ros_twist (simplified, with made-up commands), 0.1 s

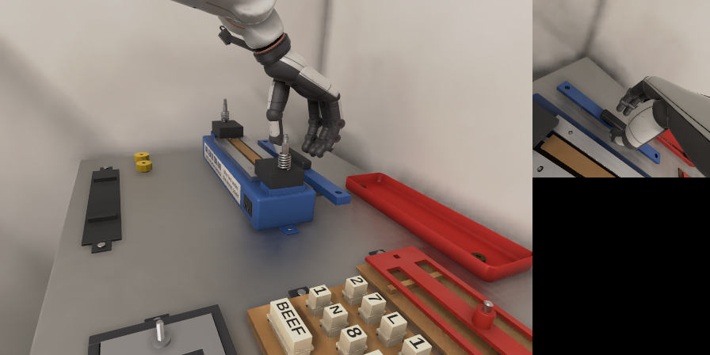R 776 12 67, 0 0 -100, 97 -23 0, 45, tips 22 34 176, 30 100 178, 6 101 178, -18 99 173, -40 103 155. Base. Camera 270 -430 266, 64 67 -38, 73 -68 5

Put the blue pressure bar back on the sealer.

twist: {linear: {x: -0.004, y: 0.002, z: -0.048}, angular: {x: 0.00, y: 0.00, z: 0.00}}
gripper: {position: 0.037}
thumb: {thumb_x: 0.000, thumb_y: -0.020, thumb_z: 0.005}
index: {index_x: 0.000, index_y: 0.000, index_z: 0.000}
middle: {middle_x: 0.000, middle_y: 0.000, middle_z: 0.000}
ring: {ring_x: 0.000, ring_y: 0.000, ring_z: 0.000}
little: {little_x: 0.000, little_y: 0.000, little_z: 0.000}
cmd_vel: {linear: {x: 0.000, y: 0.000}, angular: {z: 0.00}}
